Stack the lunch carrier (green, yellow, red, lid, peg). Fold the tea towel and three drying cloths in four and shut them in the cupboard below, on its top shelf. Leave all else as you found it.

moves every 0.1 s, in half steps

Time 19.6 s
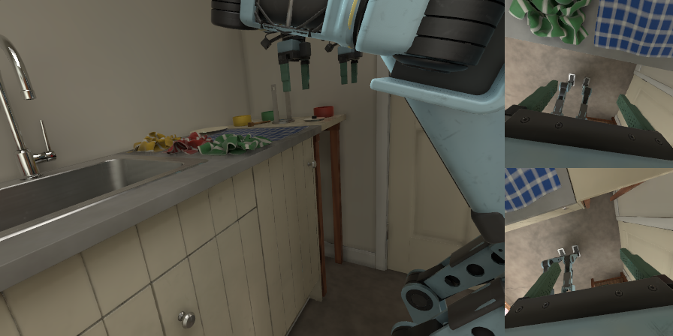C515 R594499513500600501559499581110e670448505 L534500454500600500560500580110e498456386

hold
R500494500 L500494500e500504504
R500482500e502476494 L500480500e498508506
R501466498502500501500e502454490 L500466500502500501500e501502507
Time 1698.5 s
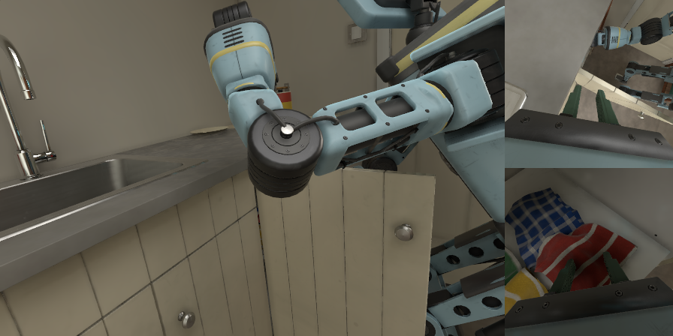C515 R514629519473573562591500541052e604573474 L505515416518588543593500462028e507520338

R500506500
hold
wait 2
R500502500
R500506500
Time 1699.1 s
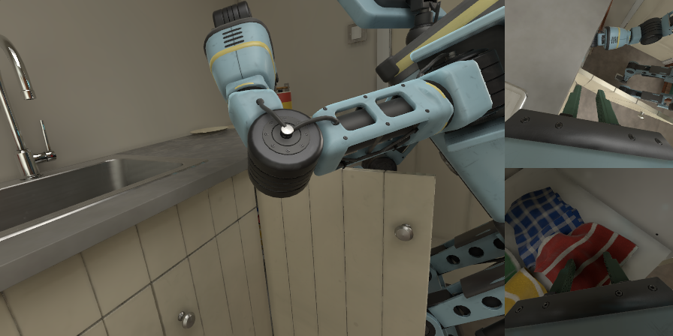C515 R514630519473573562591500541052e603573474 L505515416518588543593500462028e507520338

R500506500
R500508500
R500510500
hold
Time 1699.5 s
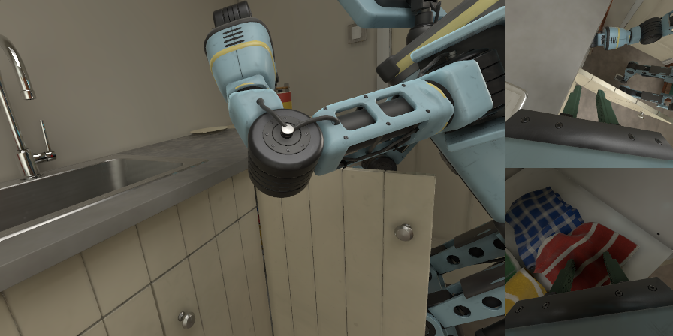C515 R513630519472573562591500541052e603573474 L505515416518588543593500462028e507520338

R503508499
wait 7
R503510499498500499500
R503510499497500501500
R503510499497500503500
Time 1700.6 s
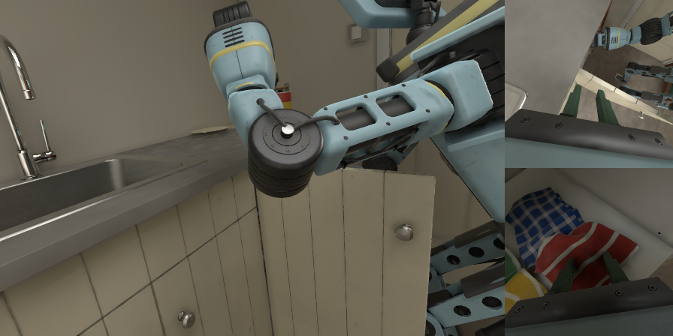C515 R513631519471573562591502541052e604573474 L505515416518588543593500462028e507520338

hold
hold
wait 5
R503510499497500501500
R503510499496500505500
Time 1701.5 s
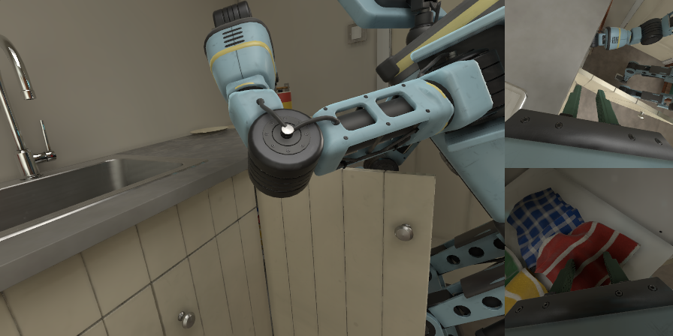C515 R513631519469573561591505540052e605574474 L505515416518588543593500462028e507520338

R503508499496500505500
hold
R502510501
R502510501498500499500
R503510499
hold
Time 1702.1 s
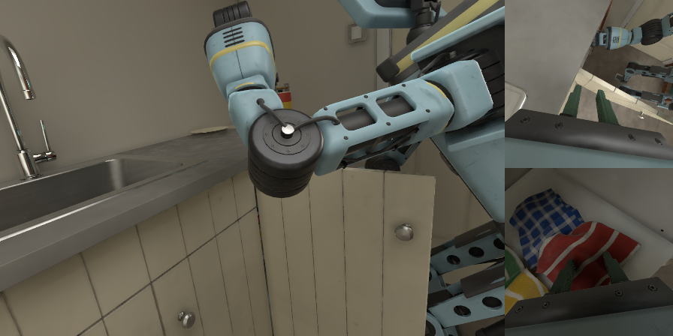C515 R513631519467572561591507541052e606575474 L505515416518588543593500462028e507520338

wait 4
R505510498
R510510496498496499500
R516510494498492499500
R518510493496492498500
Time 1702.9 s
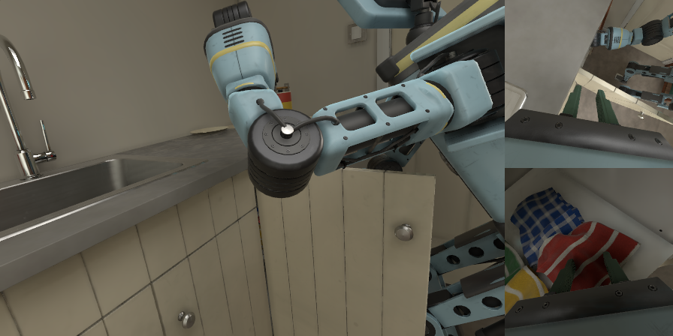C515 R515631518465572560590508543052e609577474 L505515416518588543593500462028e507520338

R518510493496488498500
R516510494498482499500
R516512494498478499500
R515512496499476497500
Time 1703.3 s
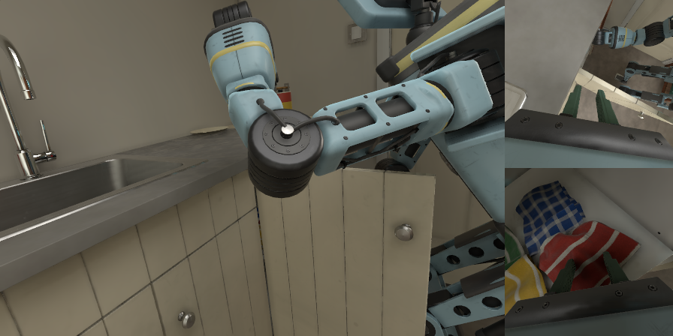C515 R517631517459573555585508552052e616581475 L505515416518588543593500462028e507520338

R512512497499476497500
R512512498496478498500
R511512500496476498500
R509512499498476499500
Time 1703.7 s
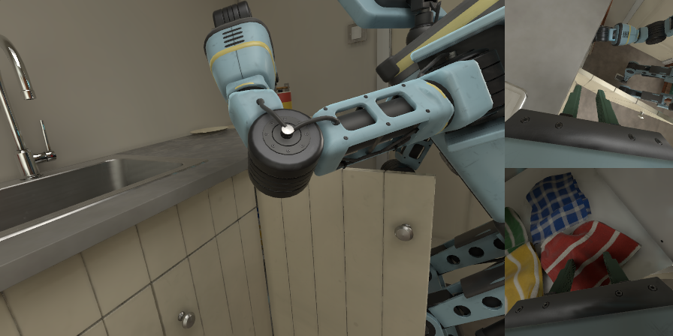C515 R519631516449573546573508568052e623584478 L505515416518588543593500462028e507520338

R508512501498476499500
R508512501499476497500
R508512501497476497500
R509510499496476498500
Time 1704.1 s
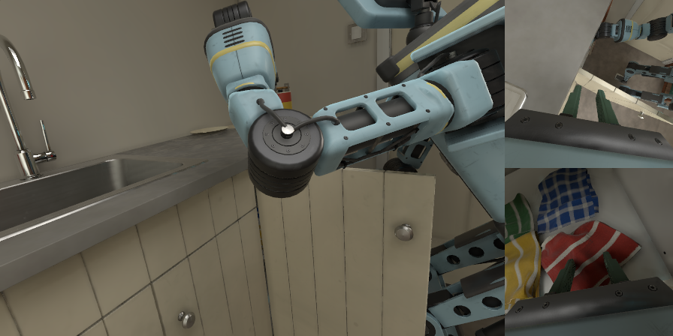C515 R520631516442573536559508580052e628585484 L505515416518588543593500462028e507520338

R509512499498476499500
R509512499498476499500
R508512501499476497500
R508512501497476497500
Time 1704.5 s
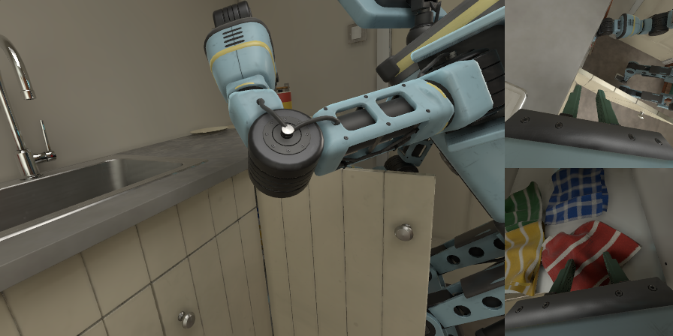C515 R521631516436573525544508589052e632584491 L505515416518588543593500462028e507520338

R508512501496480498500
hold
hold
hold
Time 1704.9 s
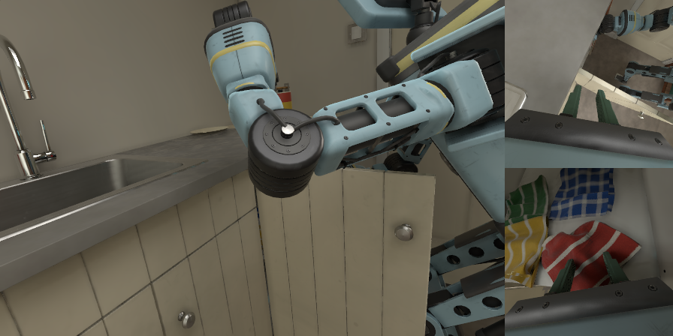C515 R521631516434572519536508593052e634583495 L505515416518588543593500462028e507520338

R502504501499500497500
hold
R502494501
R503484499
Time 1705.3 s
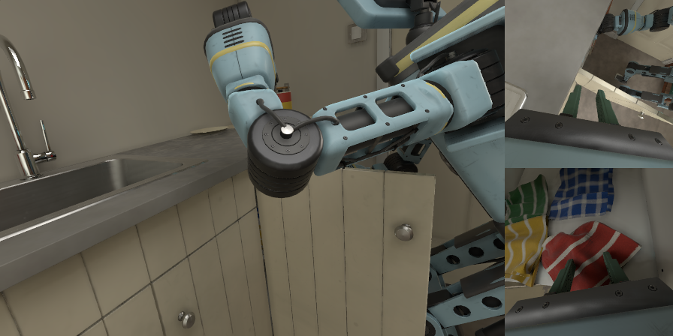C515 R522629516435573519536508593052e634583495 L505515416518588543593500462028e507520338

R498476499500502500500
R497474501501506498500
R496478500501512498500
R494486498503518497500
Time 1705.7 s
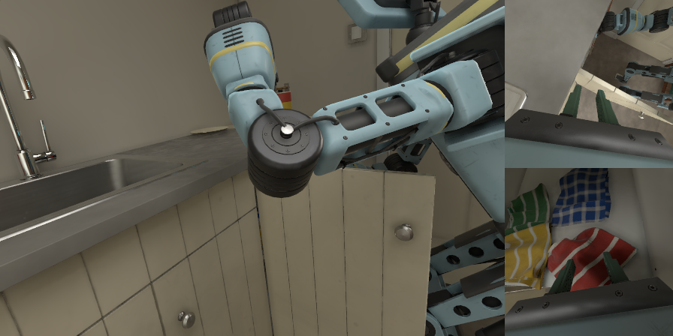C515 R521625516437574524542507590052e633584494 L505515416518588543593500462028e507520338

R493492497505522498500
R493494497505524498500
R494496498504526495500
R496496498504526495500
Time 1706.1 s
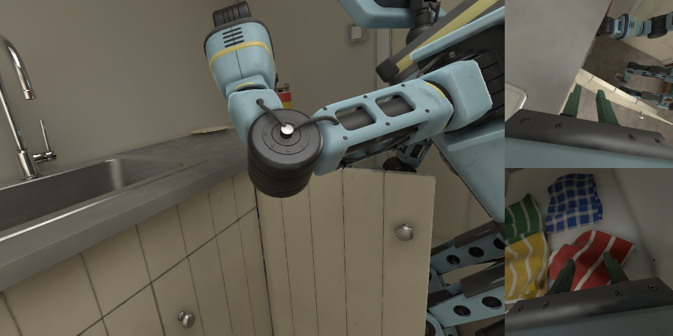C515 R520623516445574537559503581052e628584486 L505515416518588543593500462028e507520338

R494498499505526498500
R494498499505528498500
R496500498503528497500
R498504499501528498500
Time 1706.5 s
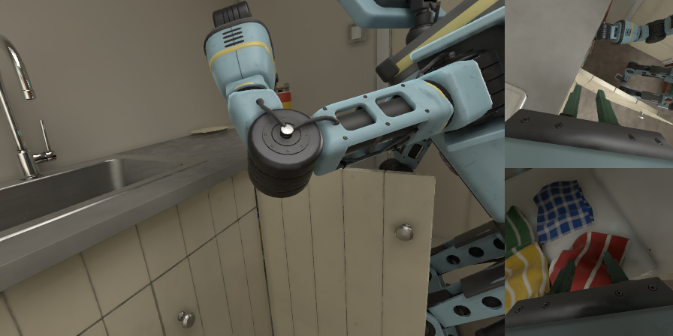C515 R519623515455574550574500567052e621583479 L505515416518588543593500462028e507520338

R498508499501530498500
R498508499503530499500
R496508498502528501500
R498510499500524500500
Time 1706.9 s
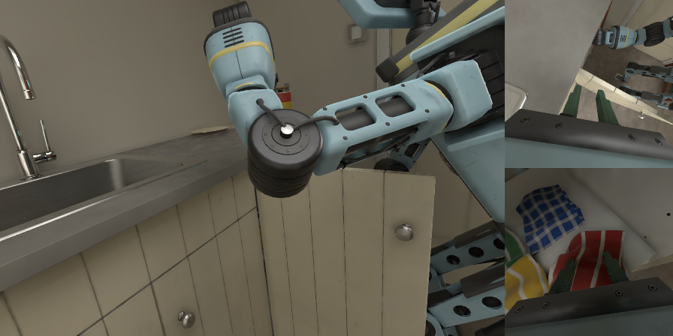C515 R519625515467574559587499550052e614580474 L505515416518588543593500462028e507520338

R500514500500516500500
R503520499500510500500
R501520498
R500518500
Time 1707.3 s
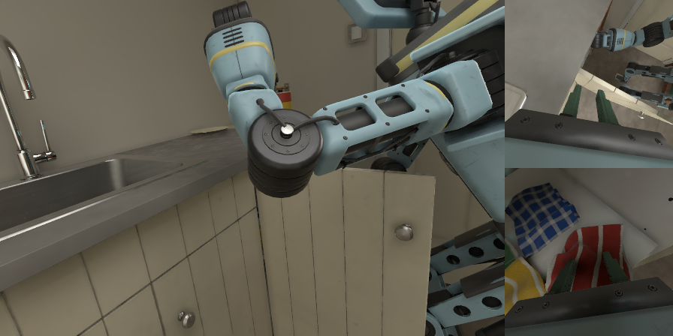C515 R519629515471574561590499544052e611578472 L505515416518588543593500462028e507520338

R500514500
R500508500
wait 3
R502508501
hold
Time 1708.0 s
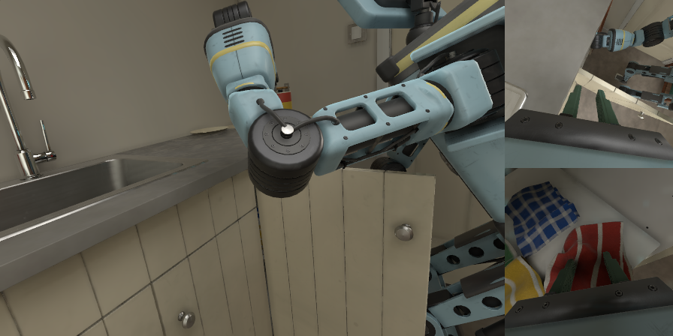C515 R518630515470573561590500544052e611578472 L505515416518588543593500462028e507520338

hold
hold
hold
R503508499
R502510501
hold
R503508499
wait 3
R502510501496500505500
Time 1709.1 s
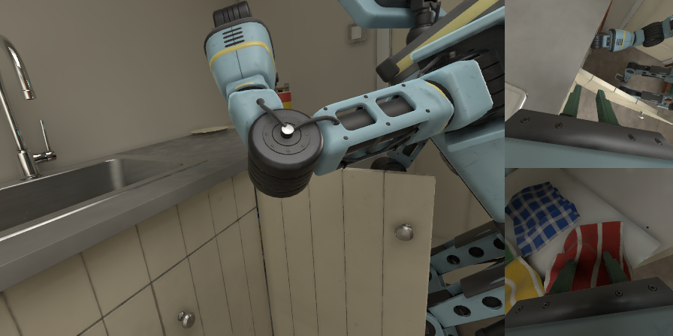C515 R518630515470573561590501544052e611578472 L505515416518588543593500462028e507520338

R502510501492500509500
R503508499495500507500
R503508499497500501500
hold
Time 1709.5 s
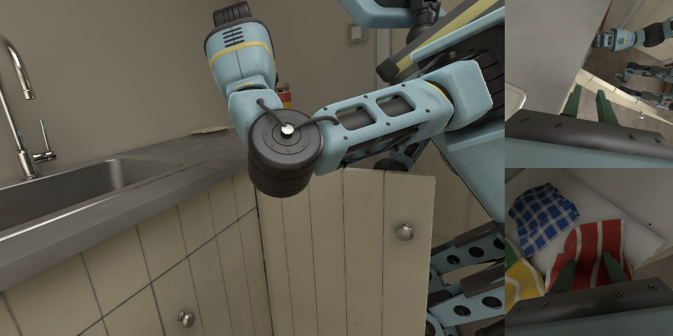C515 R518631515466573559590506544052e613580472 L505515416518588543593500462028e507520338

R502508501
R502510501
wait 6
R503510499498496499500
R505510498498488499500
R506510496499482497500
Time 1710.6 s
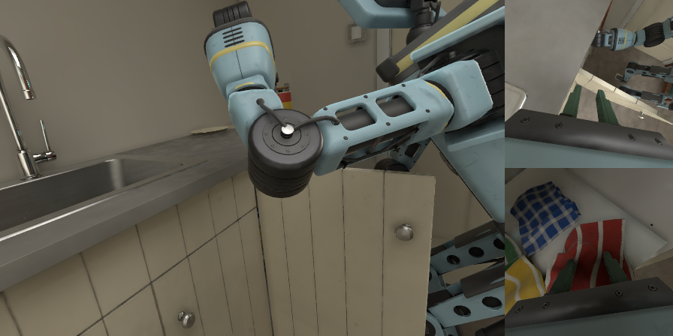C515 R519631515463573557588507547052e615580473 L505515416518588543593500462028e507520338

R506510496499480497500
R506510496499480497500
R508510497499480497500
R508510497498478499500
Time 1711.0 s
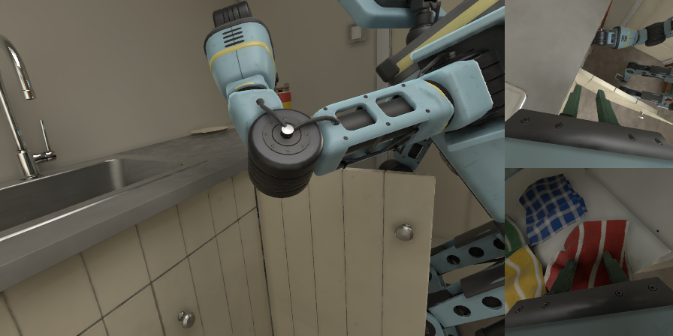C515 R519631514456573552580506560052e620583475 L505515416518588543593500462028e507520338

R506510496498478499500
R506510496498480499500
R506512496498480499500
R506512496498480499500
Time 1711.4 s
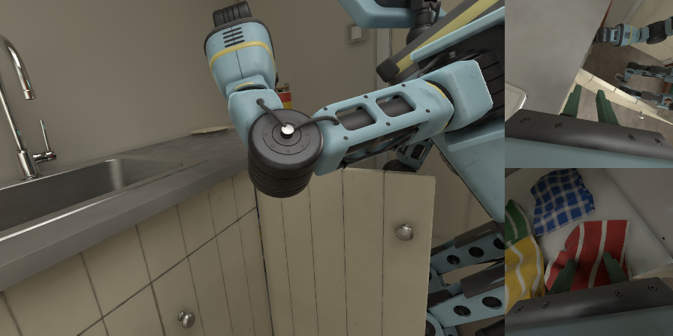C515 R520631513448573544570507571052e625584479 L505515416518588543593500462028e507520338

R507512494499480497500
R507512494497480497500
R507510494496480498500
R505510493498478499500
